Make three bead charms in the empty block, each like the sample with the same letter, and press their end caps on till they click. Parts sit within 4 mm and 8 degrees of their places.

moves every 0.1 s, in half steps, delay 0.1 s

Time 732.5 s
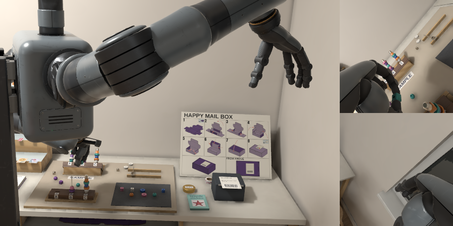C516 R561545472501600500591499541096t517487622i529606623m506607625r482607621e485526397 L416660599481598506501506400002t517468607i525443609m506455564r486458557e341585560

L472498483499464502500t500496499i500505498m500500499
L474510483500464500500i500504498
L476522484500466500500t500497499i500503498m500500501r500500501
L485526490499474502500m500500503r500501502e517520479
L493524497500482500500e516520491
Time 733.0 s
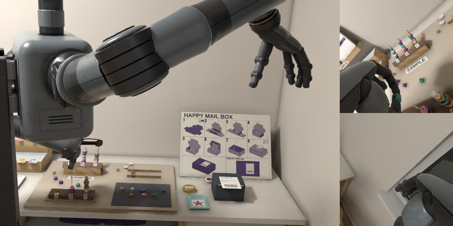C516 R561545472501600500591499541096t517487622i529606623m506607625r482607621e485526397 L409663594479598499531506405002t517468607i525443609m506455565r487458558e344590550

L497516501500490500500m500500502r500501502e510512495
L500506500
hold
hold
L503512497
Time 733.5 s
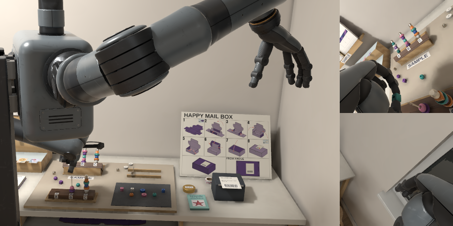C516 R561545472501600500591499541096t517487622i529606623m506607625r482607621e485526397 L409665594479598498536506407002t517468607i525443609m506455566r487459560e346592549

L506524496
L505524498
L502518501
L502514501
L500510500
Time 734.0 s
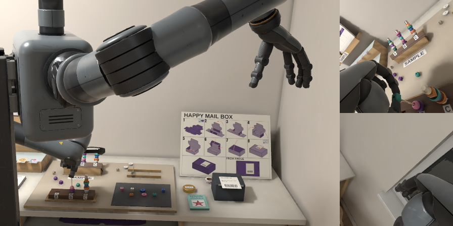C516 R561545472501600500591499541096t517487622i529606623m506607625r482607621e485526397 L410671593479598498536506407002t517468607i525443609m506455566r487459560e348594549

L500506500
hold
hold
hold
L498508499
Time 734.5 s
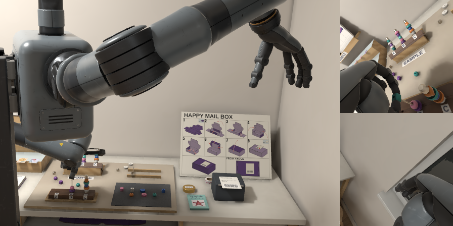C516 R561545472501600500591499541096t517487622i529606623m506607625r482607621e485526397 L410672593479598498536506407002t517468607i525443609m506455566r487459560e348594549

L498516499501500498500
L500514500500500489500
L500510500501500481500
L497510501501500475500
L497514501503500471500t501498500i500503499m500500501e473466502
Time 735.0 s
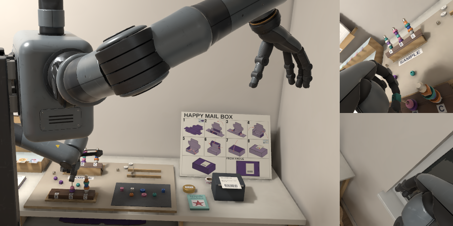C516 R561545472501600500591499541096t517487622i529606623m506607625r482607621e485526397 L410675593491600499536502407002t517468607i525443609m506455566r487459560e345590548

L498528499503500482500t500499500i500501500e487486506
L500538500500500494500t500501500i500499500m500500499e504508506
L502526501t500501500i500498500m500500499
Lt500502500i500498500
Lt500503500i500497500
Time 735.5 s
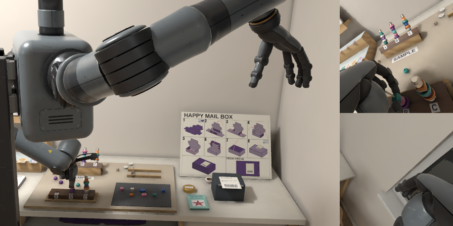C516 R561545472501600500591499541096t517487622i529606623m506607625r482607621e485526397 L410681593500600500536500407004t516469608i525441609m506455566r487459560e344590549

Lt500503500
Lt500501500i500496500m500501504r500501503
L500496500m500500506r500501505
L500476500t501499500m500500506r500501505
L499450502t501502500i500497500m500500505r500500504
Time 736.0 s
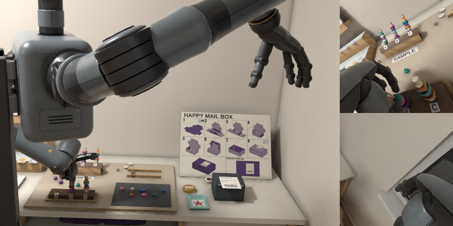C516 R561545472501600500591499541096t517487622i529606623m506607625r482607621e485526397 L410679593500600500536500407008t517471608i525437609m506456572r487460564e344589549

L496426505t501504500i501495500
L489416511500498500500e475458497
L483442521500488500500r500500501e486476497
L478476528500478500500
L479500531500470500500
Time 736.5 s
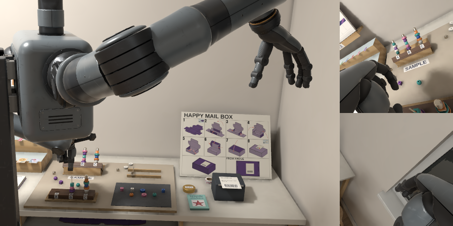C516 R561545472501600500591499541096t517487622i529606623m506607625r482607621e485526397 L407663597500600500544500410014t517475608i526432609m506456574r487460567e340582547

L479512531500466500500
L477522532500466500500
L473528535500466500500
L475532537500466500500e530538501
L474534539499466502500e529538507
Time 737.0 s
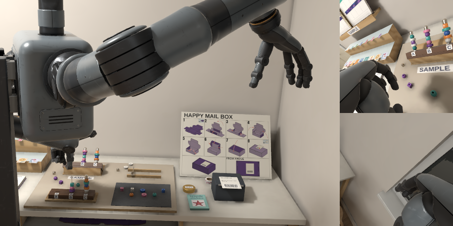C516 R561545472501600500591499541096t517487622i529606623m506607625r482607621e485526397 L400670606501600500570499429014t517475608i526432609m506456575r487460567e347591543

L471534540499464502500e531538508
L471536540502464501500
L472536538502466501500
L472534538500466500500e525530525
L472534538500466500500e524528533
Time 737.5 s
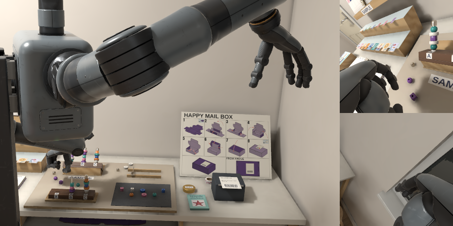C516 R561545472501600500591499541096t517487622i529606623m506607625r482607621e485526397 L392679617500600500590500456014t517475608i526432609m506456575r487460567e355601547

L473534541500468500500e522524537
L472534538500466500500e525522536
L473532537499468502500
L479526531500474500500
L487518523500482500500
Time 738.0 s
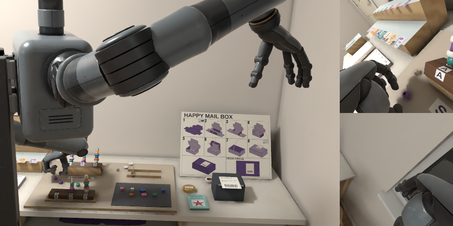C516 R561545472501600500591499541096t517487622i529606623m506607625r482607621e485526397 L385688627500600500599500485014t517475608i526432609m506456575r487460567e362607555

L494508510
L497502503502498501500
hold
L500498500500500500500
hold
